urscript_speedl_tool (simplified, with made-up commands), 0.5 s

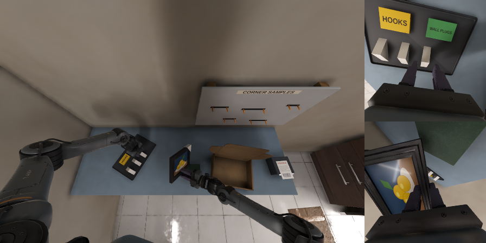R 2 880 84, -85 37 38, -4 67 -74, 26. L -305 929 227, 1 100 0, 49 0 87, 40. Base. Head 15 63. Camera 1007, 0 89 45, 100 0 0

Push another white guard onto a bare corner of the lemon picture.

right: speedl(in_tool([0.000, 0.000, 0.000, 0.00, 0.00, 0.00]), a=5)
right: rq_move(255)
left: speedl(in_tool([0.001, 0.001, 0.034, 0.00, 0.00, 0.00]), a=5)
left: rq_move(146)
set_base([0.000, 0.000, 0.000])
set_head([0.00, 0.00])
